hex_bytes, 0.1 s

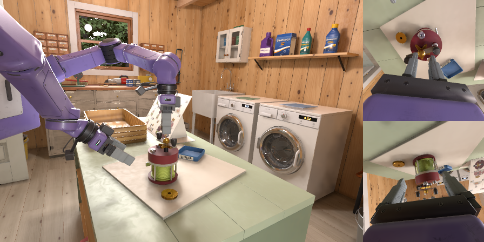R -173 264 622, 67 62 40, -49 -3 87, 94. L -47 195 689, 0 100 -1, -17 1 99, 30. Base. Camera 394, 1 23 97, 100 -4 0

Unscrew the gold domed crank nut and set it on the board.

8128228A07F07DF7F4000800800800800800800AE0800800800
